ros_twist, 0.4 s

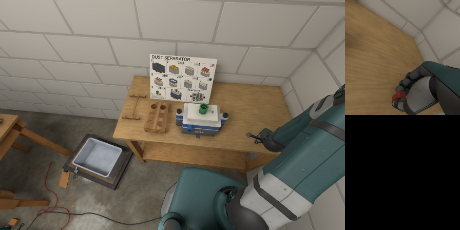R 457 -146 64, 0 0 -100, 93 -38 0, 13, tips 15 34 124, 21 61 125, 4 63 125. Base. Head 21 58. Camera 4 197 826, 49 19 -85, 35 -94 0

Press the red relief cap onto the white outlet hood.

twist: {linear: {x: 0.015, y: 0.175, z: 0.140}, angular: {x: -0.01, y: -0.01, z: 0.43}}
gripper: {position: 0.000}
thumb: {thumb_x: 0.003, thumb_y: 0.011, thumb_z: -0.004}
index: {index_x: 0.000, index_y: -0.007, index_z: -0.002}
middle: {middle_x: 0.000, middle_y: -0.005, middle_z: -0.002}
cmd_vel: {linear: {x: 0.000, y: 0.000}, angular: {z: 0.000}}
head: {pan: 0.00, tilt: 0.00}
